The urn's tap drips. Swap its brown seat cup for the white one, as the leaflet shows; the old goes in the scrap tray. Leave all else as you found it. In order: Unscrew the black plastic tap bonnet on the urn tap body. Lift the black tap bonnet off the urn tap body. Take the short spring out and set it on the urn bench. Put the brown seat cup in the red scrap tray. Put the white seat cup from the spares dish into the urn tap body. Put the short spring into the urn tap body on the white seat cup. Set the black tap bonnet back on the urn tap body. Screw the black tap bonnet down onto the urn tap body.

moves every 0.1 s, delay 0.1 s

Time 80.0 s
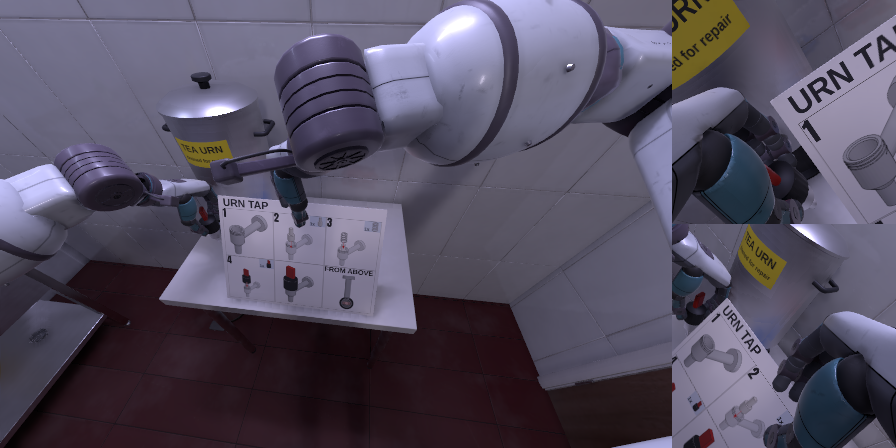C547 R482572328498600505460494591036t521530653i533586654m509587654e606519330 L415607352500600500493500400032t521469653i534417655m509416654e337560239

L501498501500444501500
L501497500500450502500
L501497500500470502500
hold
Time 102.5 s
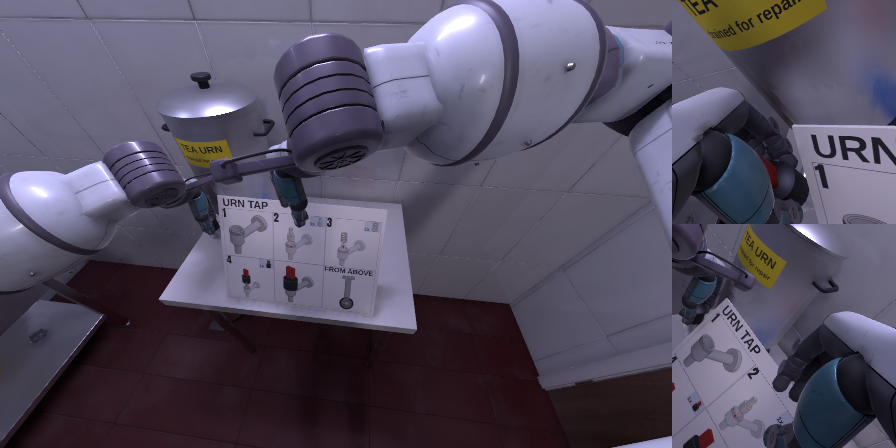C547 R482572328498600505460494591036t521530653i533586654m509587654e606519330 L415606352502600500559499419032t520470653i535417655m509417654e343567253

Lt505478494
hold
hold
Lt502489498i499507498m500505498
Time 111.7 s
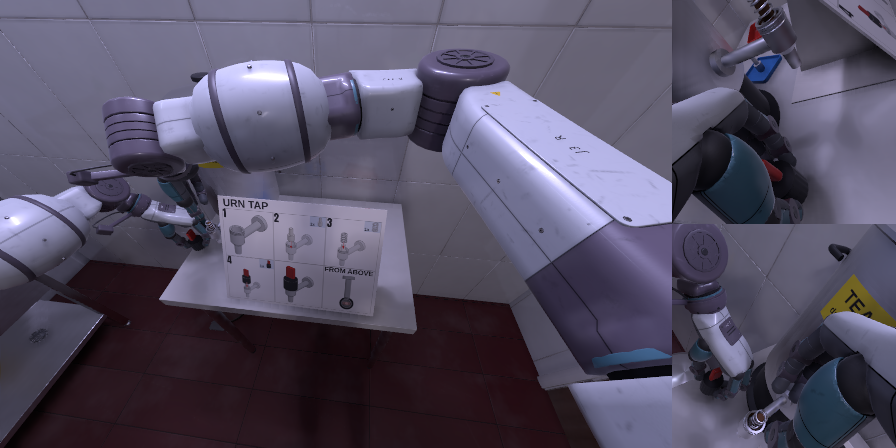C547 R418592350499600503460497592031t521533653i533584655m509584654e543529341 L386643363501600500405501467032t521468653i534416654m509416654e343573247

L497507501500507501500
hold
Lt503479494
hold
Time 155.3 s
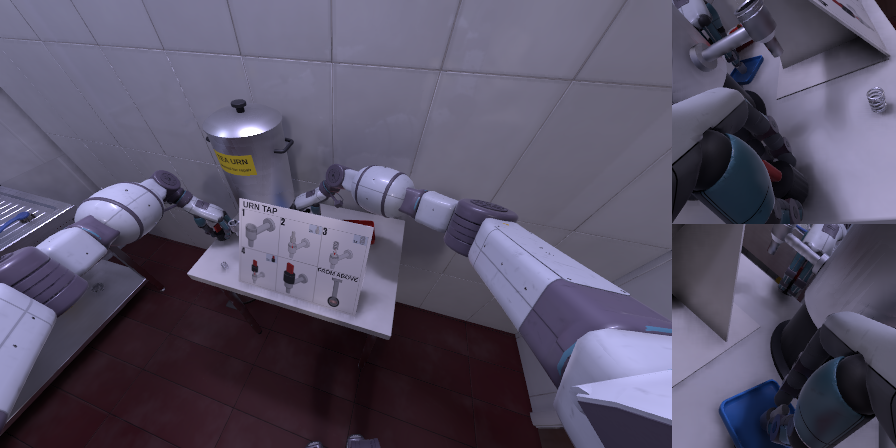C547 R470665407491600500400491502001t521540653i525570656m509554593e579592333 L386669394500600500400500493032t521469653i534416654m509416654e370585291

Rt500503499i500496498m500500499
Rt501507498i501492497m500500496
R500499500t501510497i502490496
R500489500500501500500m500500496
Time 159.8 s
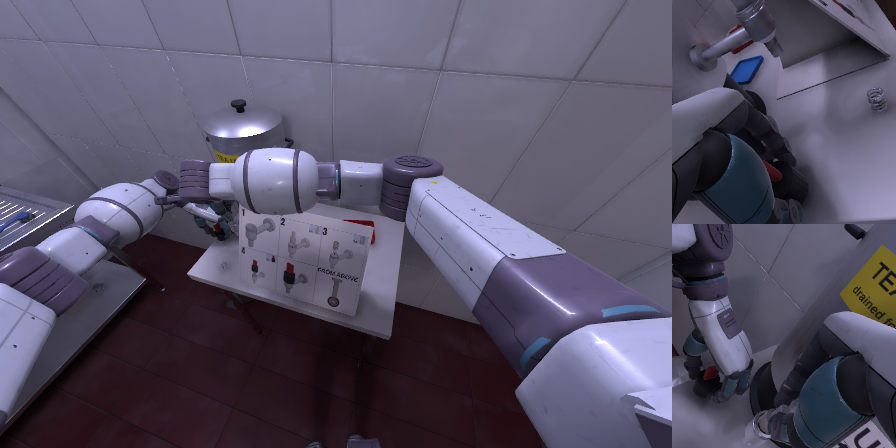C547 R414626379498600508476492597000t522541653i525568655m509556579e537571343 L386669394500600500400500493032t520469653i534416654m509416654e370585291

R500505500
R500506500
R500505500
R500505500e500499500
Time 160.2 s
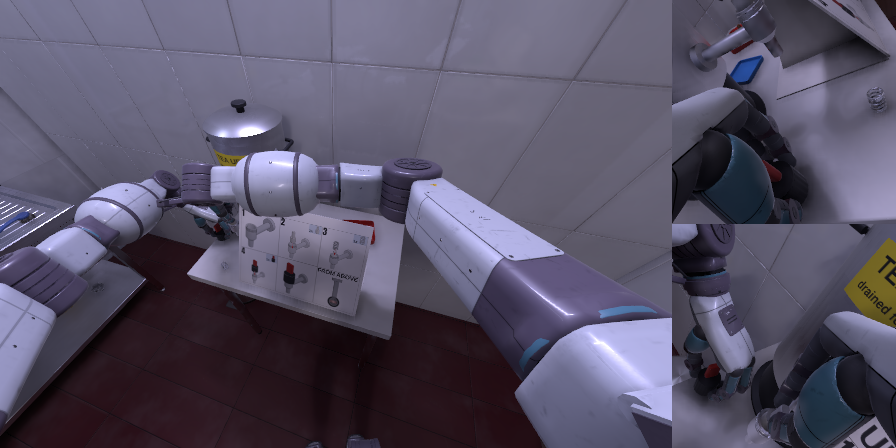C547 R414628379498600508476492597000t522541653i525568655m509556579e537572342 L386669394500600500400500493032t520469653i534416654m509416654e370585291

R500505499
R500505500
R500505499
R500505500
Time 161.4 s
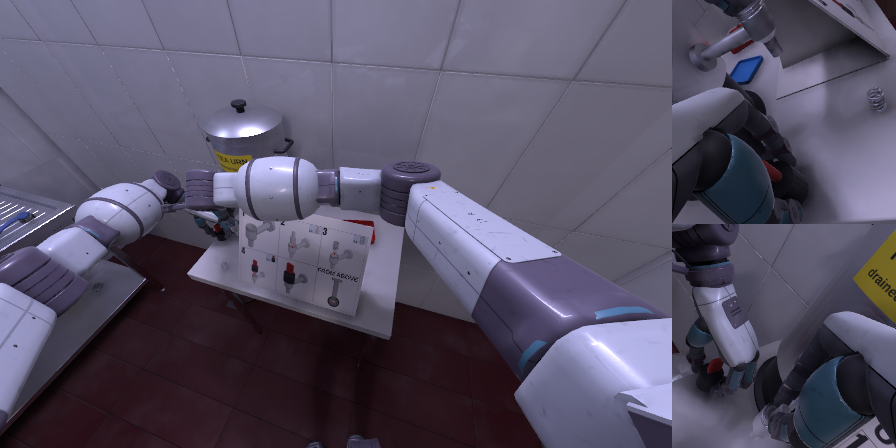C547 R415632379498600508476492597000t522542652i524568655m509556579e537573342 L386669394500600500400500493032t520469653i534416654m509416654e370585291

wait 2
Rt502509498i502490497
Rt501504499i501496498
Rt500499500i499500500 Lt503480495m500510496
Ri499501500
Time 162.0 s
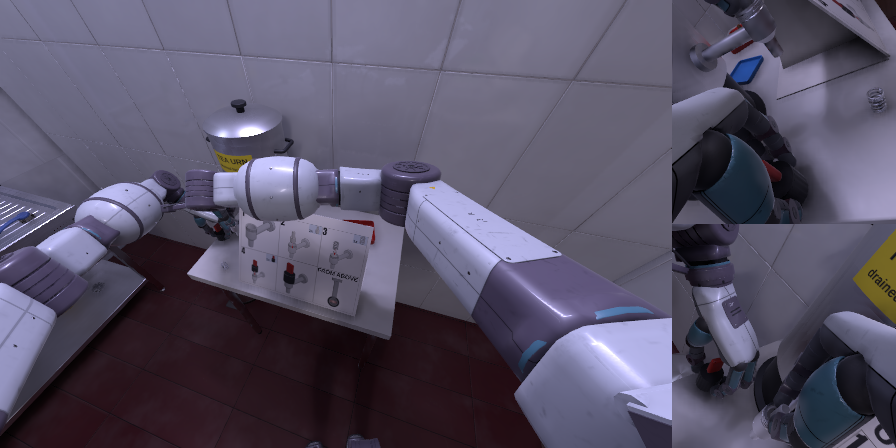C547 R415632379498600508476492597001t522542653i525569655m509556579e537573342 L386669394500600500400500493032t520469653i534416654m509416654e370585291

Rt500499500
Rt500499500i500500499
Rt500498500i500502500
Rt500493500i499507499m500499502
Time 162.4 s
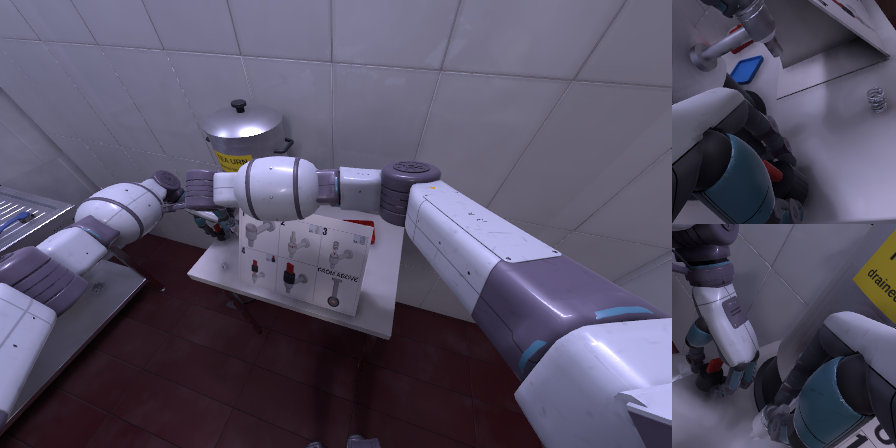C547 R414632379498600508476492597003t521540653i524571655m509556579e537573342 L386669394500600500400500493032t521469653i534416654m509417654e370585291

Rt500488500i498514499m500501505
Rt500487501i499510500m500500506
Rt500495500m500499509
Rt500501500
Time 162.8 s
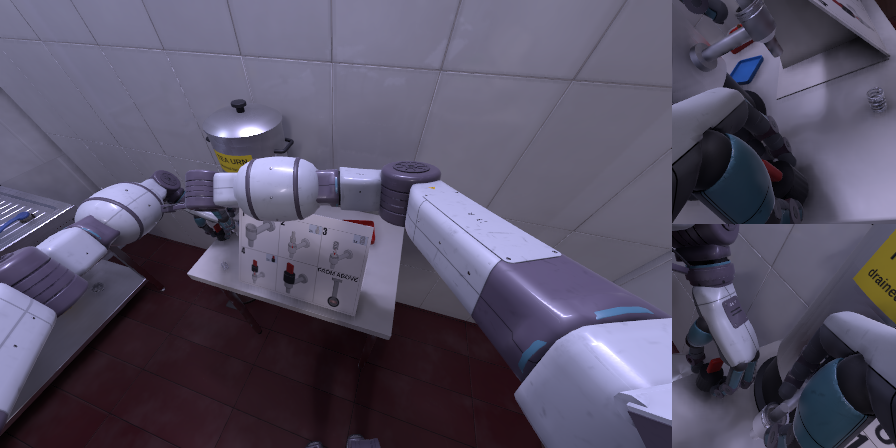C547 R415632379498600508476492597021t521528653i523583655m509556586e537573342 L386669394500600500400500493032t521469653i534416654m509417654e370585291

Rt500504500m500500503
Rt500504501m499500503
R500499500t500503501
R500489500t500502500
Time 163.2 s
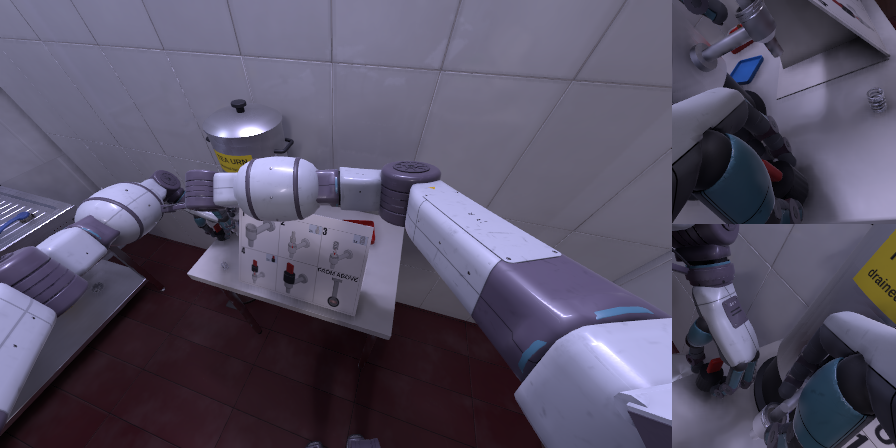C547 R415632379498600508476492597016t521532654i523583655m508555591e537573342 L386669394500600500400500493032t521469653i534416654m509417654e370585291

R499475499m500500502
R495466492
R490468483e490484502
R489478483e489488501
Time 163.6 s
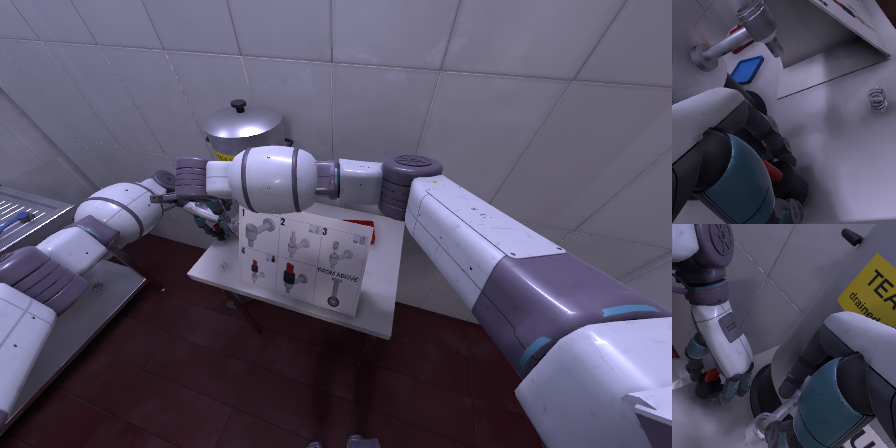C547 R413622377497600508476492597015t522533653i523583655m508555593e537570343 L386669394500600500400500493032t521469653i534416654m509417654e370585291

R494490491e493493501
hold
hold
hold
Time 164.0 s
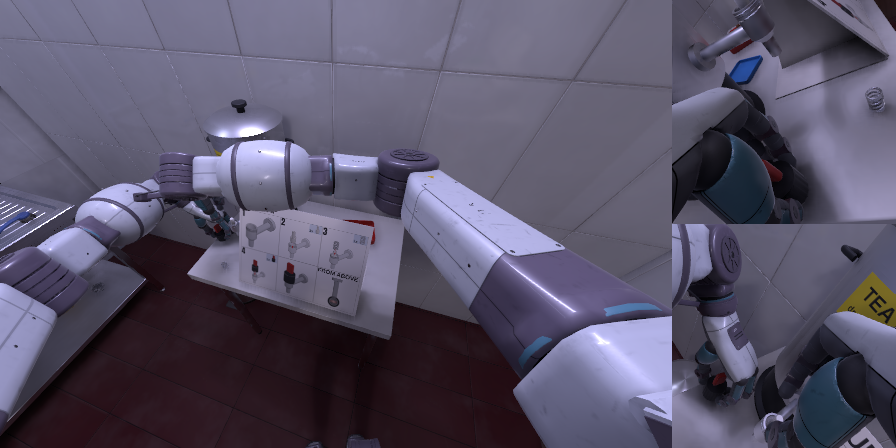C547 R411618374498600508477492597015t522533653i523583655m508555593e534567343 L386669394500600500400500493032t521469653i534416654m509417654e370585291

R500499500
hold
Rt500498501i500503501m500500502
Rt499486502i500517502m499499516
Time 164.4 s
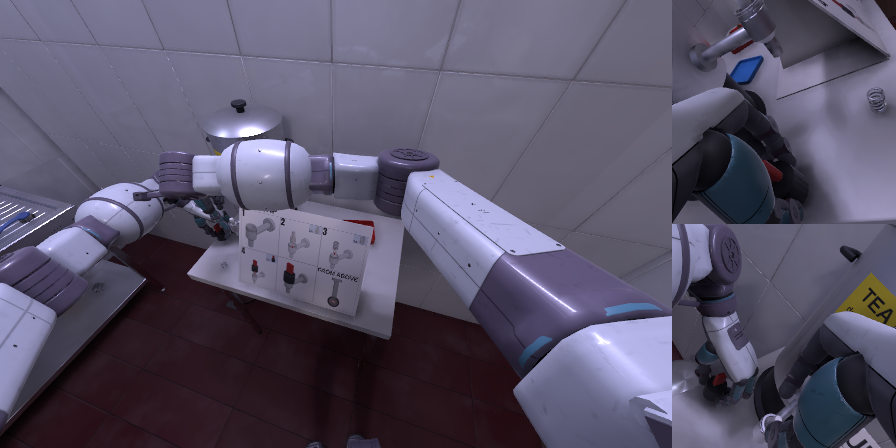C547 R411618374498600508476492597015t522533653i523583655m508555593e534567343 L386669394500600500400500493032t521469653i534416654m509417654e370585291

Rt500471502i503529502m498519544
Rt500464500i507535499m498557556
Rt501468497i507527497m500571540
Rt500480496i508517496m502547515
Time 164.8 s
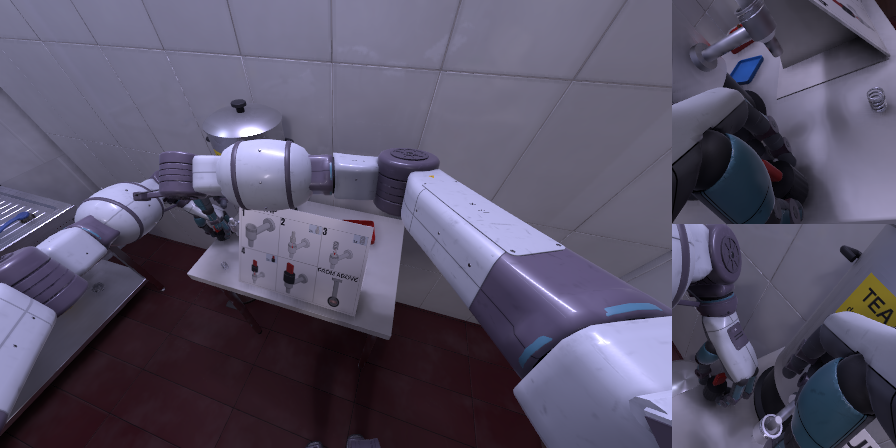C547 R411618374498600508476492597083t521500655i528618657m506590649e534567343 L386669394500600500400500493032t521469653i534416654m509417654e370585291

Rm503525501
Rm502511500
Rm501507500
Ri500504499
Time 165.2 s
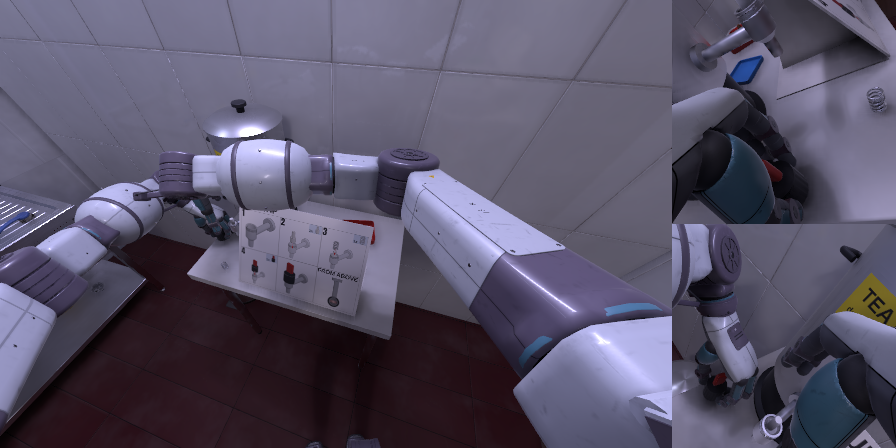C547 R411618374498600508476492597119t521486652i534625655m509630655e534567343 L386669394500600500400500493032t521469653i534416654m509417654e370585291

hold
hold
hold
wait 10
R495498493t500508502i500495501m500497500
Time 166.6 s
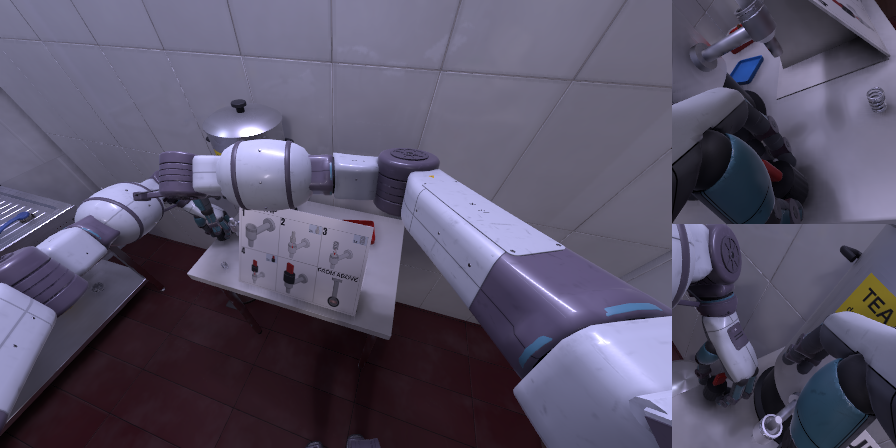C547 R411618374498600508476492597119t521486652i534629654m509630655e534567343 L386669394500600500400500493032t521469653i534416654m509417654e370585291

R490497485t500512502i500491501m500493500
R488503482499500499500t500514501i500489500m500490500
R489513484t500511500i500490500m500489500
R492520487t500509500i500491500m500490500
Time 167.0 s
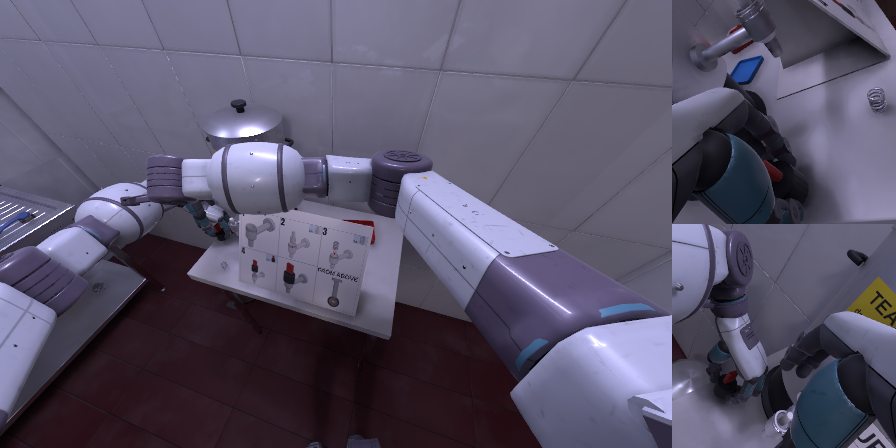C547 R408618369498600507477492597099t521500654i533618655m509621655e531567342 L386669394500600500400500493032t521469653i534416654m509417654e370585291

R493523489499500500500t500509500i500490500m500490500
R495523493t500510500i500489500m500489500e495510496
R495524493t500510500i500489500m500489500e495509496
R496524493t500509500i500490500m500489500 Lt501480495m500509497
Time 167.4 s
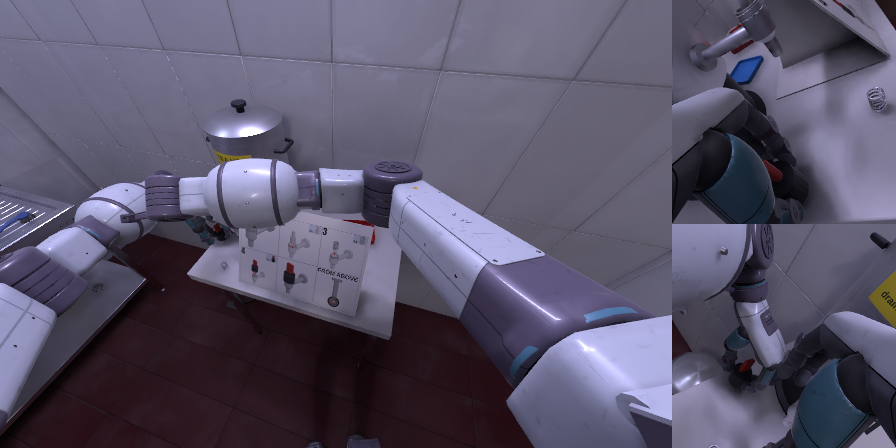C547 R405628365499600506477493597074t521512654i533605655m509608655e527572340 L386669394500600500400500493032t521469653i534416654m509417654e370585291

R496525493499500500500t500508500i500490500m500489500
R496525494t500508500i500489500m500489500
R496525494t500509500i500489500m500489500
R496524494t500509500i500494500m500489500e495511495
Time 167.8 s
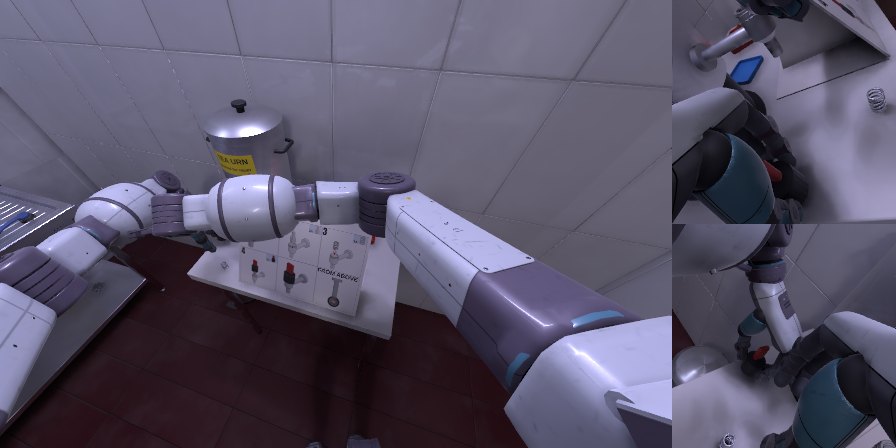C547 R403638362499600505476494597050t521522654i533591655m509594655e526577338 L386669394500600500400500493032t521469653i534416654m509416654e370585291

R496524494500500500500t500509500i500495500m500494500
R496525494t500504500i500497500m500495500e496520491
R496525494499500500500t500500499i500498500m500499500e497529487
R497522494t500504499i500497499m500497499e497525488
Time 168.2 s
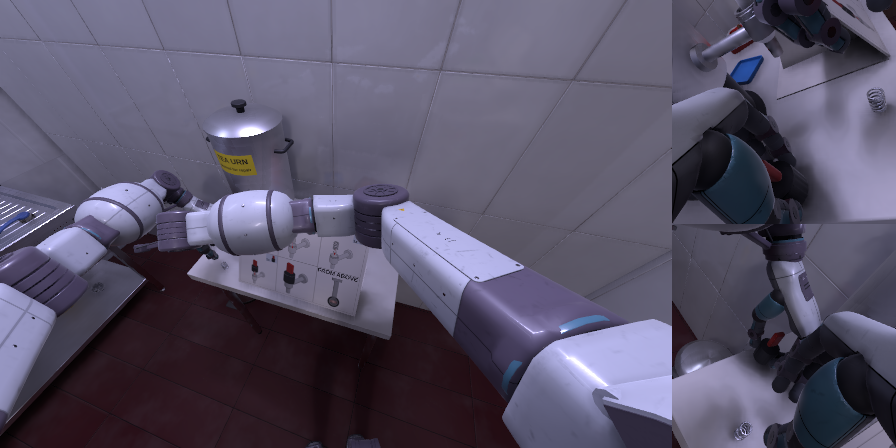C547 R402649359499600505476495597034t521530653i533585655m509584655e523587334 L386669394500600500400500493032t521469653i534416654m509416654e370585291

R497519495t500502500i500499500m500499500
R498512497
hold
hold
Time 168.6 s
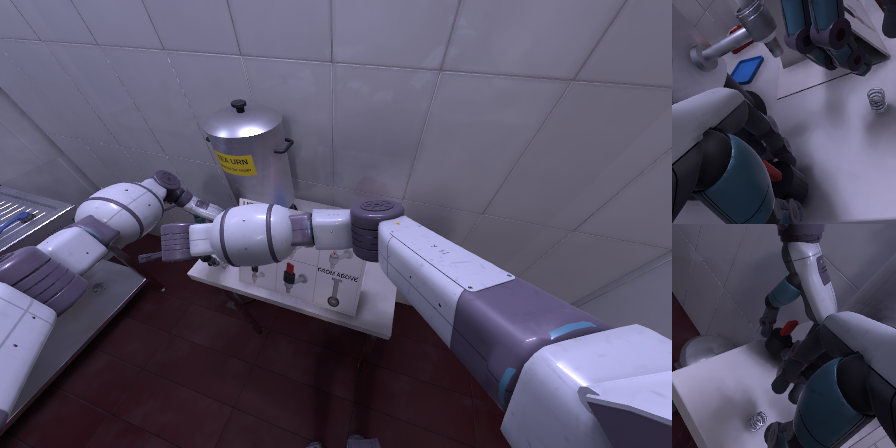C547 R401654358499600505476495597031t521532653i533584655m509583655e523591332 L386669394500600500400500493032t521469653i534416654m509416654e370585291

hold
hold
R499513503
R499525507
R499533507
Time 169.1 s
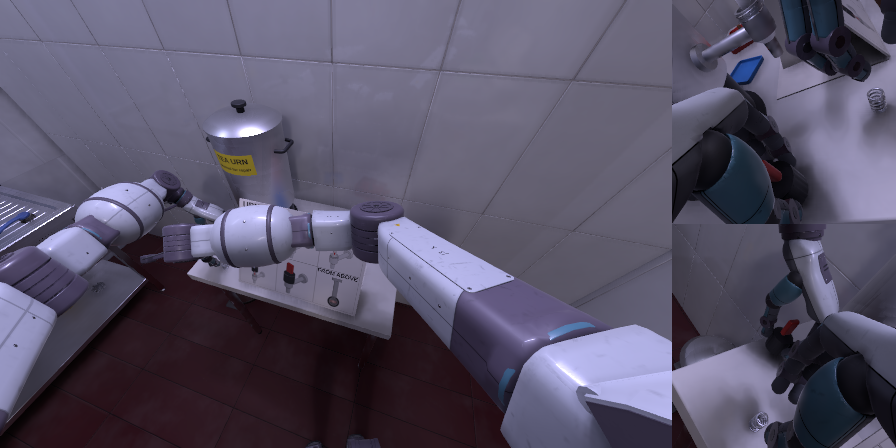C547 R400657359499600505476495597031t521532653i533584655m509583655e522591331 L386669394500600500400500493032t520469653i534416654m509416654e370585291

R499531506e497524486 Lt503480495
R500528503500500500500e498524485
R501524500e498518489
R500513500
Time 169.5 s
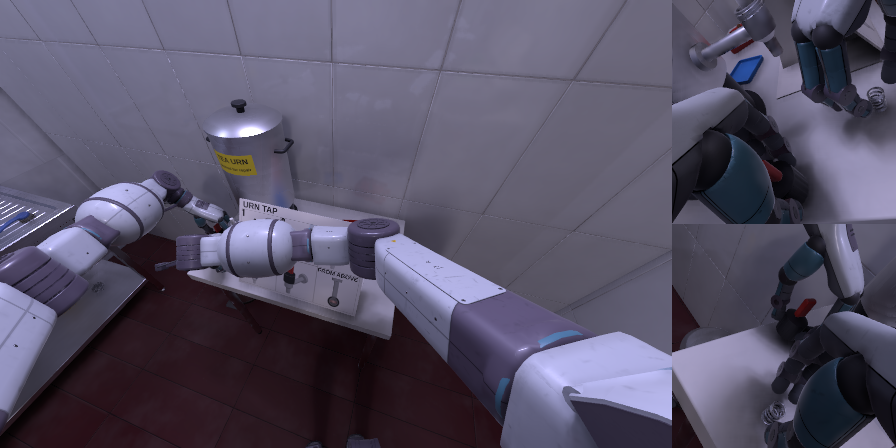C547 R400670361499600504476496597031t521532653i533584655m509583655e521601325 L386669394500600500400500493032t521469653i534416654m509416654e370585291

hold
hold
hold
Rt500504500i500496500m500496500
Rt500505500i500494500m500494500
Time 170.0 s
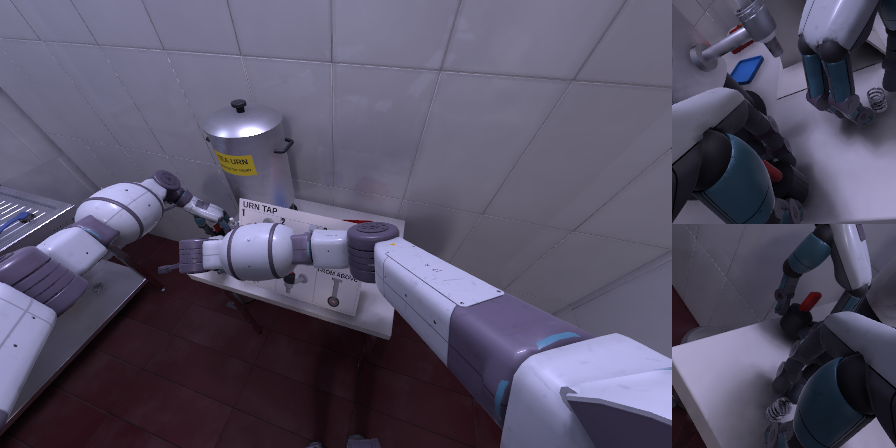C547 R400672361499600504476496597031t521532653i533584655m509583655e521602325 L386669394500600500400500493032t521469653i534416654m509416654e370585291

Rt500505500i500494500m500494500
Rt500505500i500494500m500494500
Rt500505500i500494500m500494500
Rt500505500i500494500m500494500
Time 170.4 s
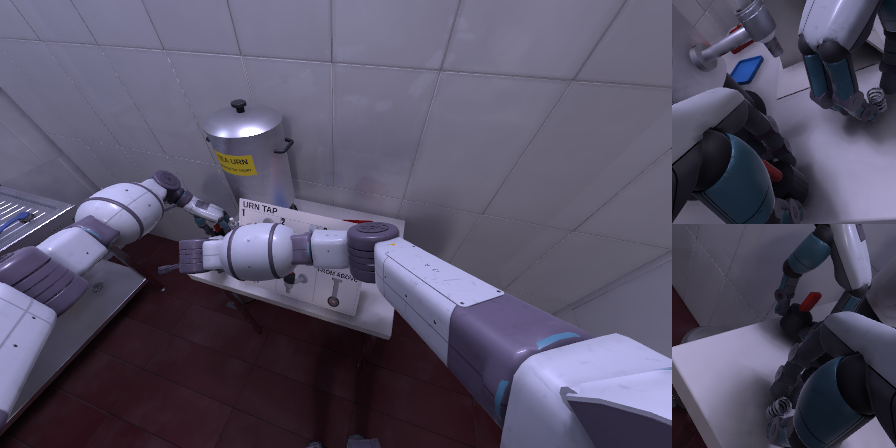C547 R400672361499600504476496597018t522538653i534577655m509576655e521602325 L386669394500600500400500493032t521469653i534416654m509416654e370585291

Rt500502500m500494500
Rt500500499i500499499m500494499
Rm500494499
Rt501506499i499496499m500499499
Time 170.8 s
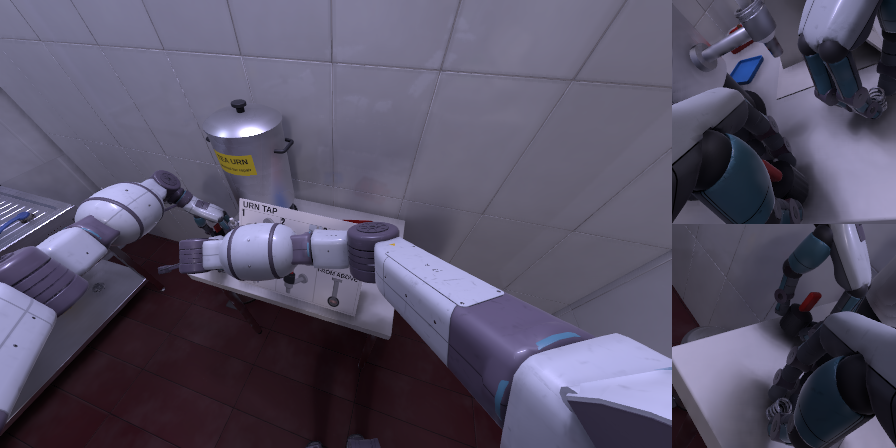C547 R400672361499600504476496597011t521539653i534573655m509568655e521602325 L386669394500600500400500493032t521469653i534416654m509416654e370585291

Rt501511498i499494499m500499499
Rt501512498i499493499
R500495500i499493498m500497498
R500485500
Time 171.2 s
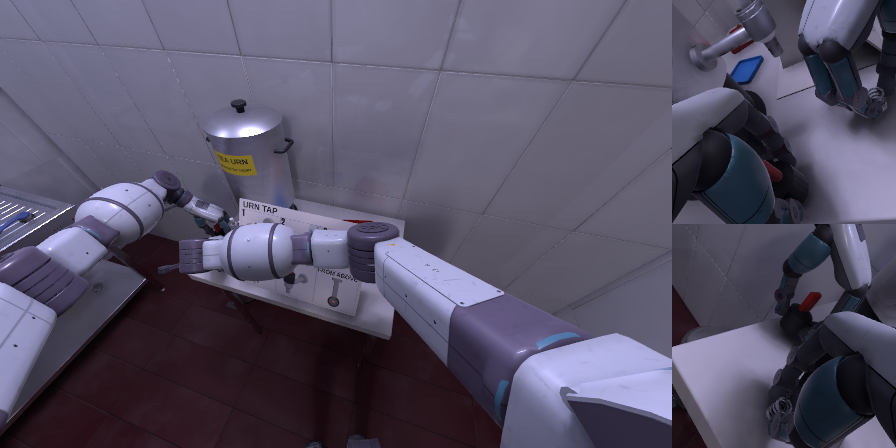C547 R400672361499600504476496597009t521541653i534573655m509569655e521602325 L386669394500600500400500493032t521469653i534416654m509416654e370585291

R501473501
R502462504e504483511
R505452507e506477515
R508442510e509473517
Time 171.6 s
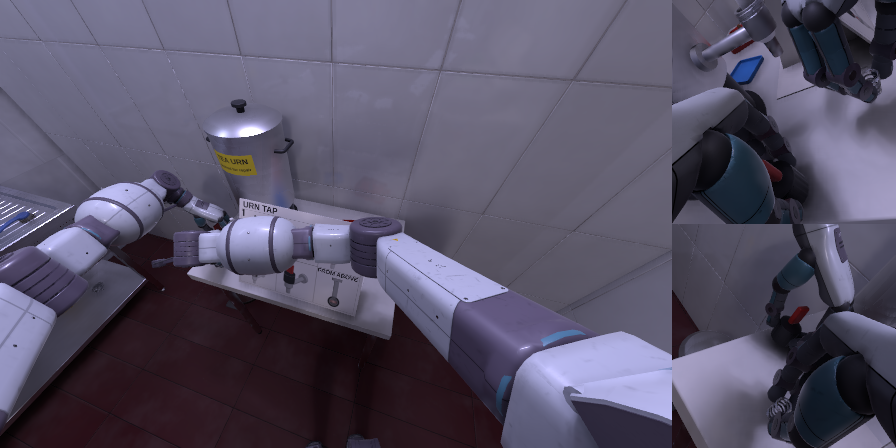C547 R401662361499600505476495597008t521541654i534572655m509568654e522598327 L386669394500600500400500493032t521469653i534416654m509416654e370585291

R510438511t502511497e510472517
R510435512t502512496i498492497e509470517
R511436514t502513496m499496498e509469516
R513437517e510469515
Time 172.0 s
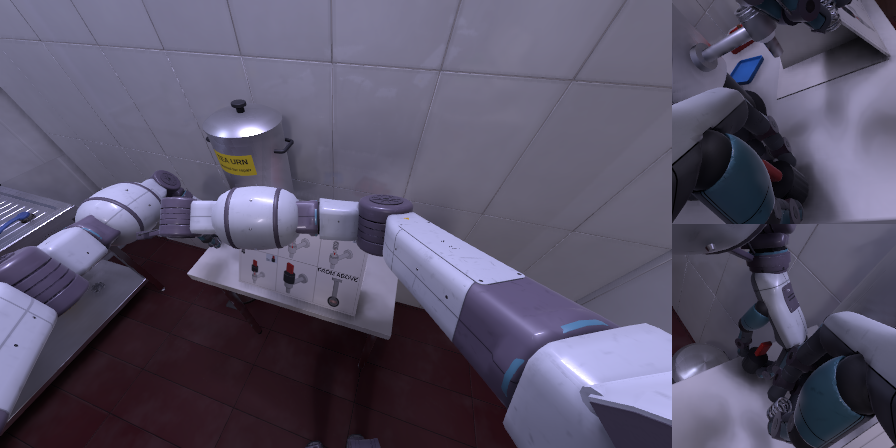C547 R404638365499600505476495597008t521542653i534572655m509568654e526587334 L386669394500600500400500493032t521469653i534416654m509416654e370585291

R518450523e515474513
R525471530e522484510
R524496528e522496506
R515513518e514504501
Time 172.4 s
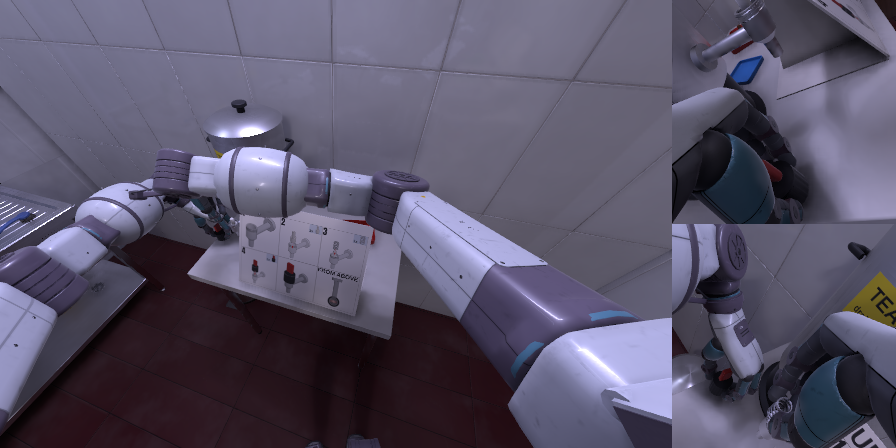C547 R411618374499600505477495597008t521542653i534572655m509568654e533577340 L386669394500600500400500493032t521469653i534416654m509416654e370585291

R505516507
R500510501
hold
hold
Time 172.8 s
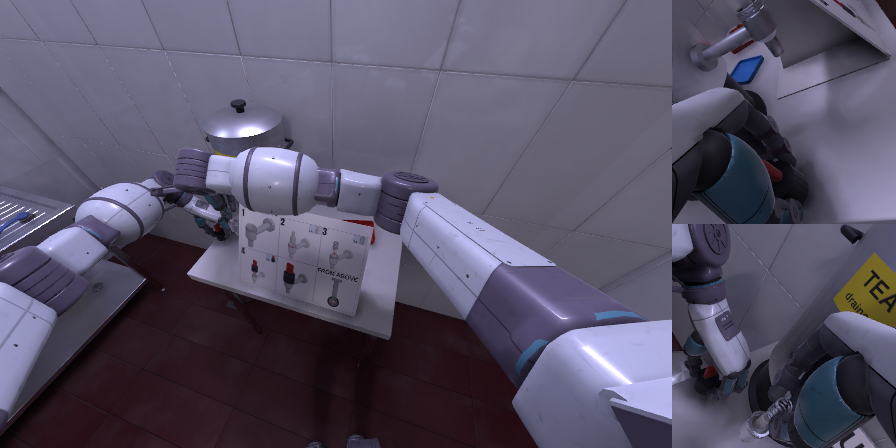C547 R415622379499600504476496597008t521542653i534572655m509568654e536579340 L386669394500600500400500493032t521469653i534416654m509416654e370585291

hold
hold
hold
R500501500
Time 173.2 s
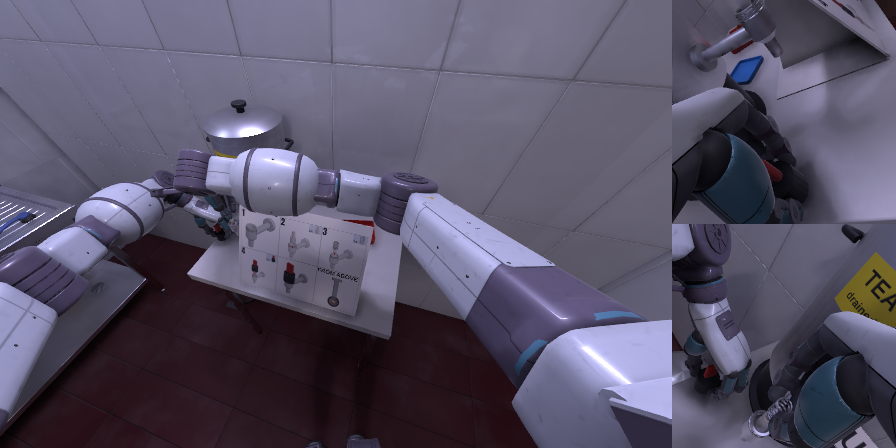C547 R415622379499600504476496597008t521542653i534572655m509568654e536579340 L386669394500600500400500493032t521469653i534416654m509416654e370585291

R500503501
R500505502
R500505502
R500505501
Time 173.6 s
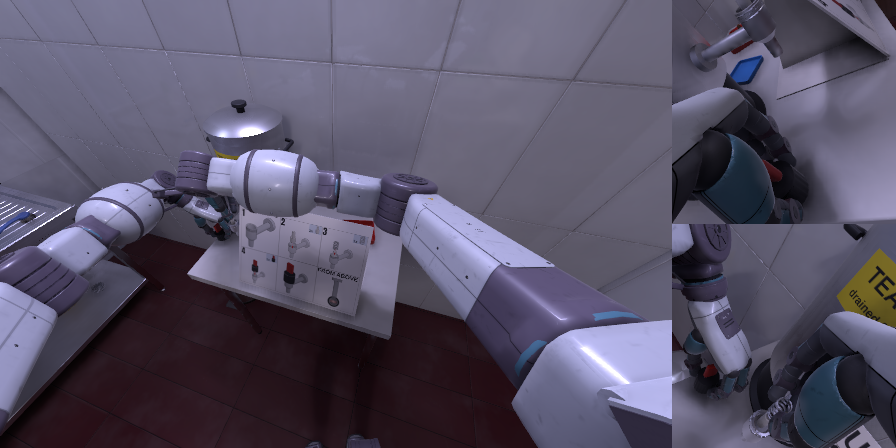C547 R415624379499600504477496597008t521542653i534572655m509568654e536579340 L386669394500600500400500493032t521469653i534416654m509416654e370585291

R500505500
R500505499
R500505500
R500505500
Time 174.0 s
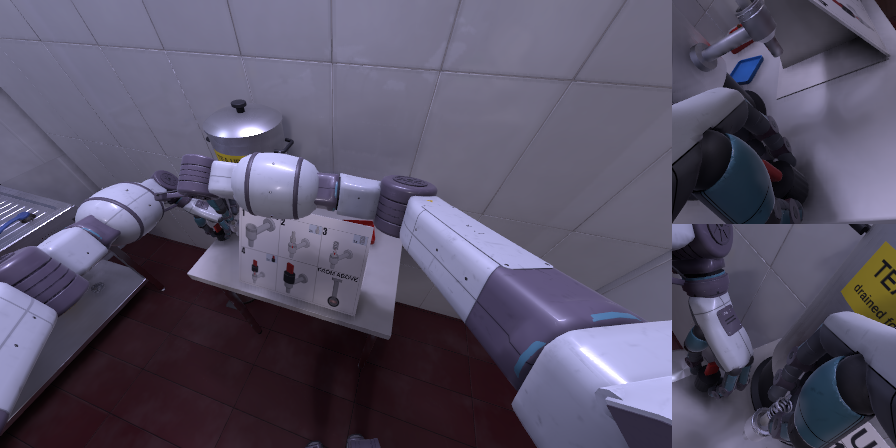C547 R415626379499600504476496597008t521542653i534572655m509568654e536581339 L386669394500600500400500493032t521469653i534416654m509416654e370585291

R500505500i499491497m500497499
R500505500
R500506500
R500506500
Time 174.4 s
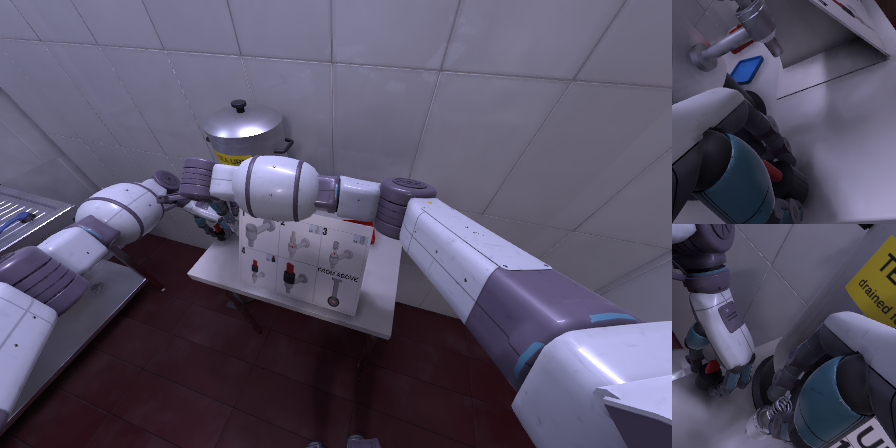C547 R415628379499600504476496597008t521542653i535572655m509568654e536581339 L386669394500600500400500493032t521469653i534416654m509416654e370585291

R500505500
R500505500
R500505500
R500506500
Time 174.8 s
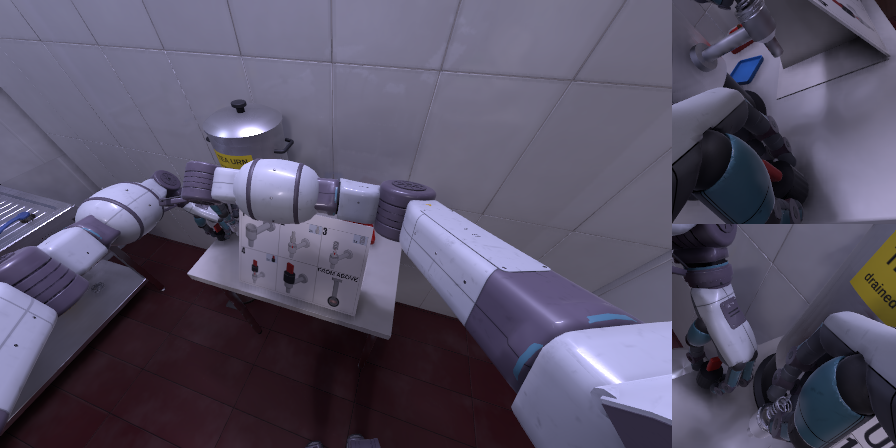C547 R415630379499600504476496597008t521542653i535572655m509568654e536583338 L386669394500600500400500493032t521469653i534416654m509416654e370585291

R500505500
R501505500
R501505500
R500505500
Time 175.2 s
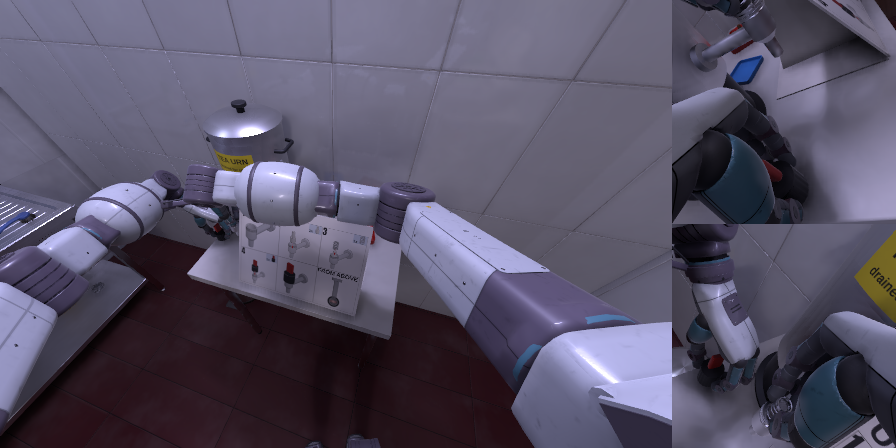C547 R415632379499600504476496597007t521542653i535572655m509568654e536584338 L386669394500600500400500493032t521469653i534416654m509416654e370585291

R500500500
hold
R500500501t504512497i497490497
hold
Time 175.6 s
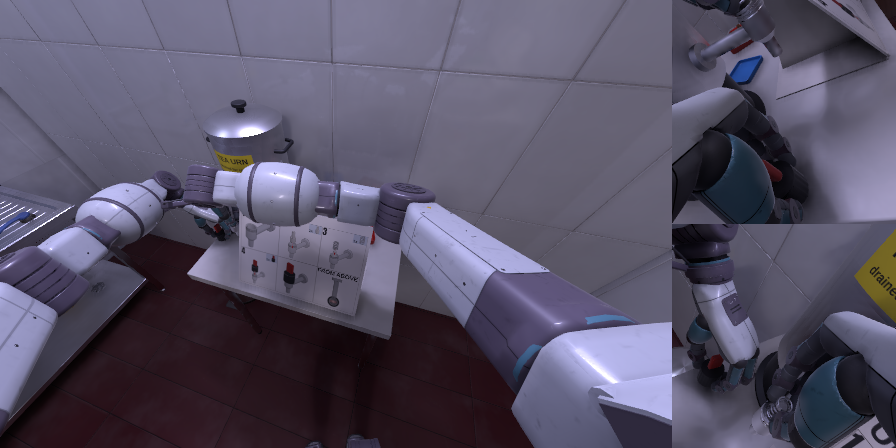C547 R415631379499600504476496597007t520542653i535572655m509568654e536584338 L386669394500600500400500493032t521469653i534416654m509416654e370585291

hold
hold
hold
Rt502510497i498492497m500498499
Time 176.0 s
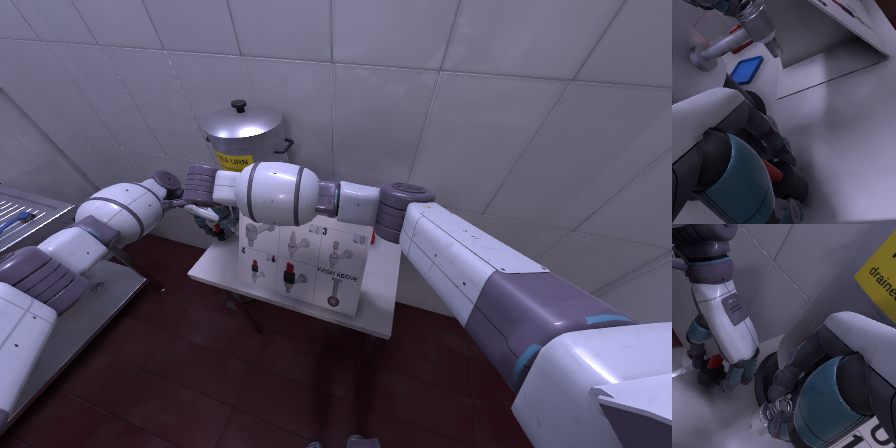C547 R415631379499600504476496597008t521542653i534572655m509568654e536584338 L386669394500600500400500493032t521469653i534416654m509416654e370585291

Rt501503499i499497499m500499500
Rt500499500i500501500m500501500
hold
Ri500501500m500501500
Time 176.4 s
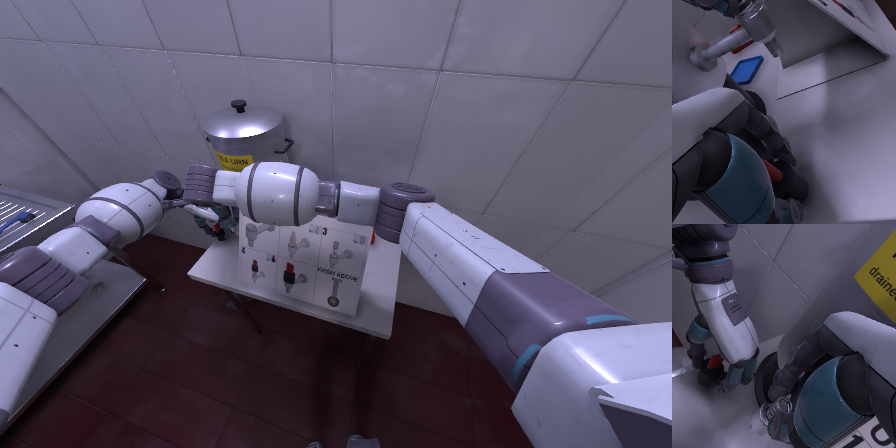C547 R415631379499600504476496597011t521540653i534574656m509569654e536584338 L386669394500600500400500493032t521469653i534416654m509416654e370585291

Rt500499500i500501500m500502500
Rt500497500i500503500m500504500
Rt500493500i499507499m500510500
Rt501491500i499509499m500512500
Rt501490500i500510500m500513501
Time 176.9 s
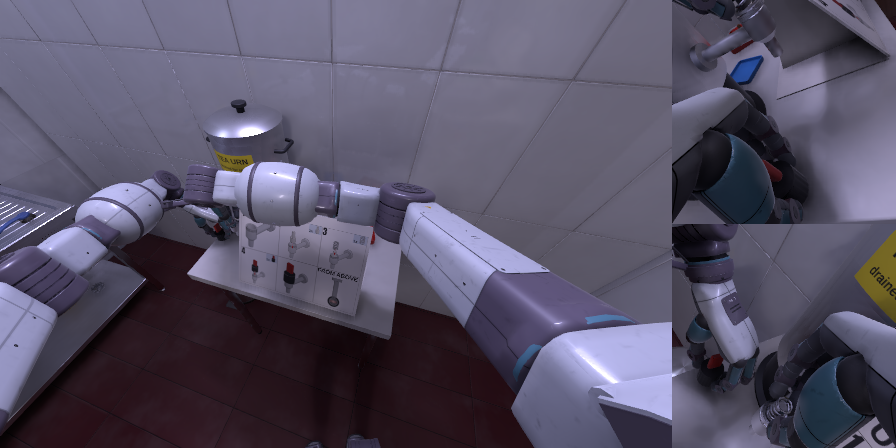C547 R415631379499600504476496597021t521536653i534579655m509576654e536584338 L386669394500600500400500493032t521469653i534416654m509416654e370585291

Rt500492500i500508500m500510501
Rt500496500m500506500
Rt500499500
hold
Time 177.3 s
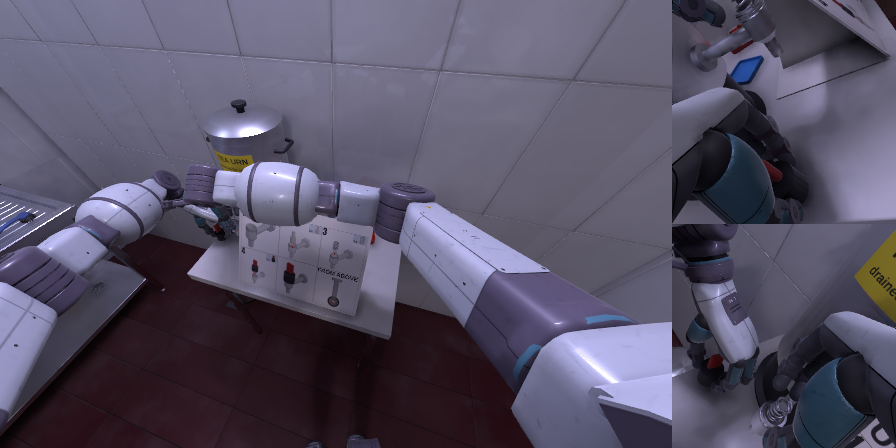C547 R415631379499600504476496597041t521527653i533588655m509588654e536584338 L386669394500600500400500493032t521469653i534416654m509416654e370585291

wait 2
R500498500
R500490500
R500480500
R499470498
R499465493e498483506 L500498500500499500500
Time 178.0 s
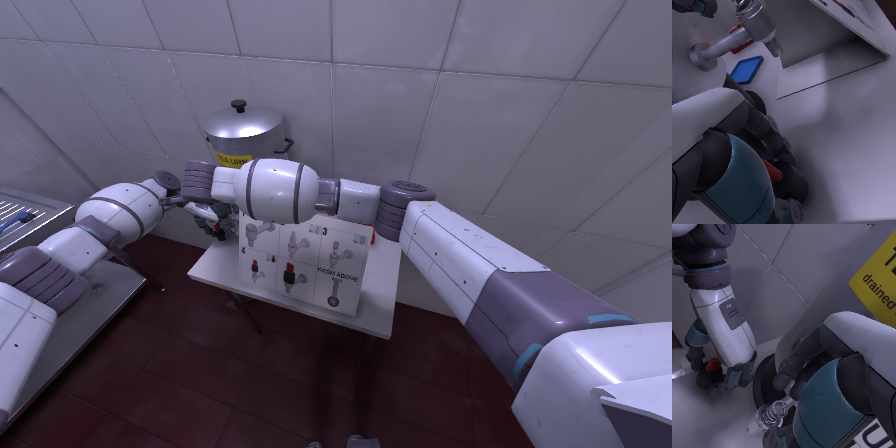C547 R415626379499600504477495597041t521527653i533589655m509588654e536581339 L386669394500600500400500493032t521469653i534416654m509416654e370585291

R501458481e500481507 L503491498500494500500
R506453470e504481507 L506482496500487500500
R516453462500500500500e512485506 L509471493500479500500
R528459460e521489506 L512462492501473500500
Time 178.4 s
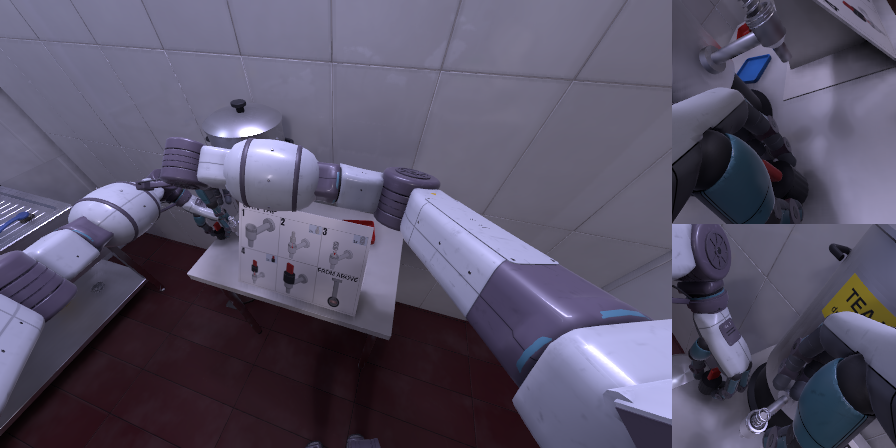C547 R416611372499600505477495597041t521527653i533589655m509588654e537576341 L387666393500600500401500485032t521469653i534416654m509416654e366584286

R543472464500500500500e534496504 L515455491501470500500
R555484471e546497504 L517453490501468499500
R562492476e557484505 L517453491501467499500
R563495477499500499500e559483503 L517453491501467499500
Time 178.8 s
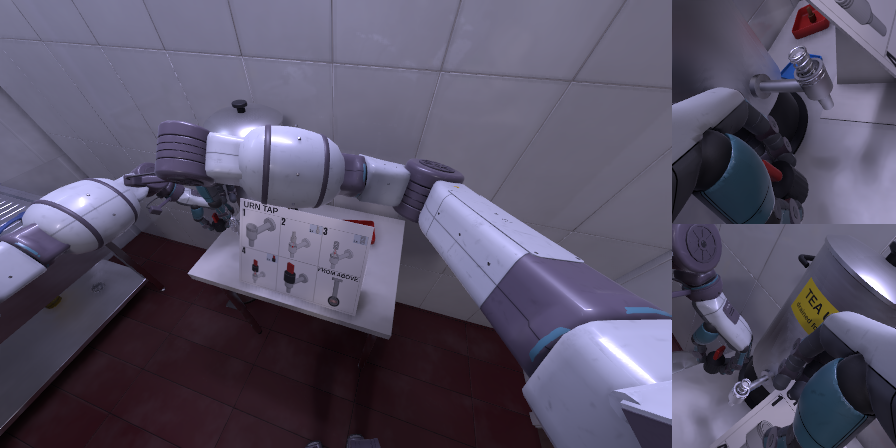C547 R431599359498600506477494597041t521527653i533589655m509588654e550573344 L392649391499600500415499447032t521469653i534416654m509416654e352577271

R562494478500500499500e557490498 L517452492501468499500
R561496478e555500493 L516453490500469499500e486483480
R557496479e552501490 L518454489500469499500e491492484
R553496481e548499489 L520453489500469499500
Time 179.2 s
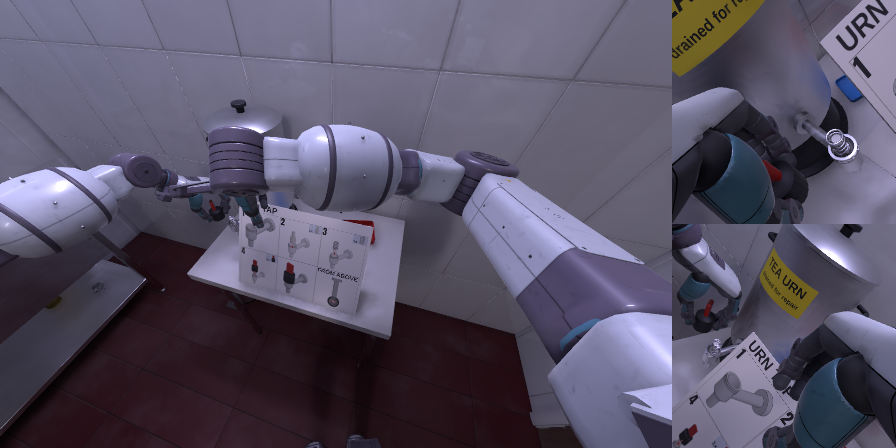C547 R456597349498600507477493597041t521527653i533589655m509588654e573569343 L398630387499600500446499416032t521469653i534416654m509416654e343568260

R543498485e539499490 L522463489500468500500
R531499489e528499492 L522475489500468500500
R517500495 L523491488500469500500
R506500499500500499500 L522504488500471500500
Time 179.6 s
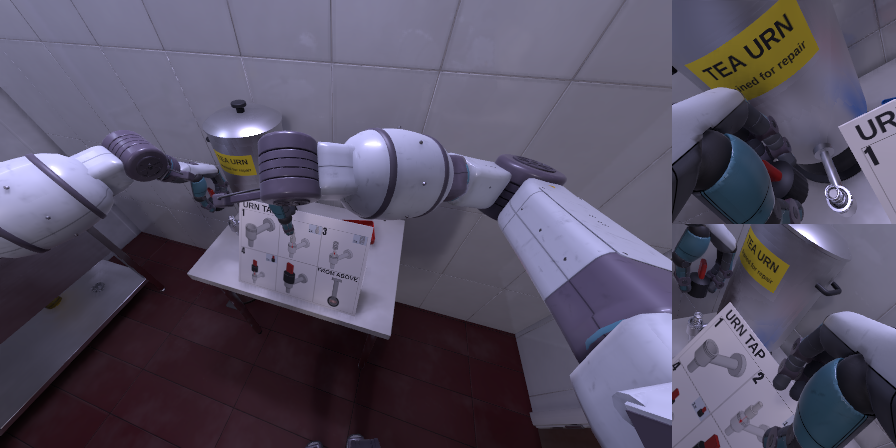C547 R474595343498600506477494597041t521527653i533589655m509588654e591569339 L408614382500600500493500400032t521469653i534416654m509416654e341566259

R500501500 L517514491500477500500
L508516495500483501500
L503512498499491501500
hold
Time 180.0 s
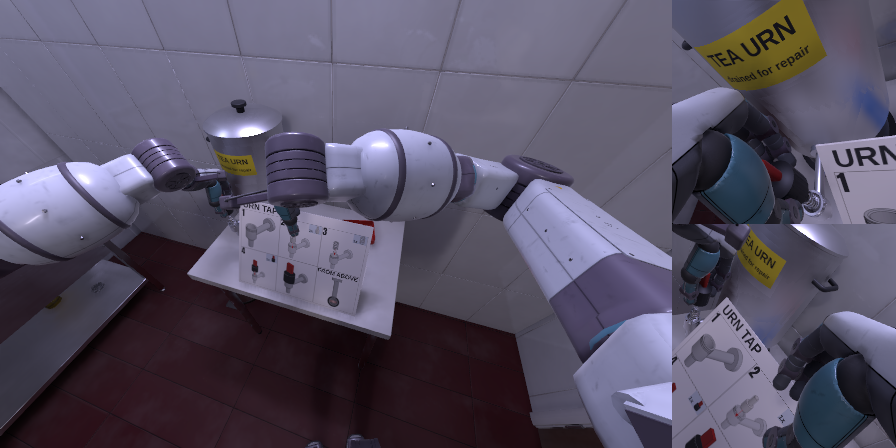C547 R475595342498600506477494597041t521527653i533589655m509588654e591569338 L413618378500600501521501402032t521469653i534416654m509416654e344570262

hold
L500500500500500500500
hold
hold
L500501501
